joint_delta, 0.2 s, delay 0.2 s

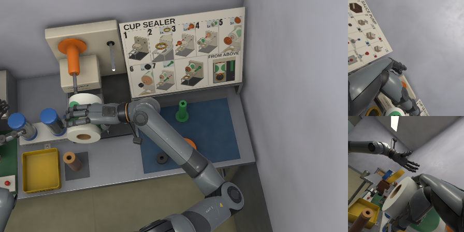R joints 3 50 -2 118 111 -51 -53, 519 -160 1042, 25 62 -75, 33 67 66, 96, tips 18 -12 122, 29 109 121, 6 104 125, -18 104 122. L joints 12 29 -31 125 2 -24 129, 563 7 1204, 28 -95 16, -96 -27 9, 96, tips 17 13 122, 29 -106 123, 6 -107 125, -18 -107 121. Torso joints 718. Base. Camera 15 -227 2228, 32 -16 -93, -44 -90 1

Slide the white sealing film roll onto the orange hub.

R628512443425473450493491t497533502i499474506m500478500r500492502 L498501500502500501500500 B500500500
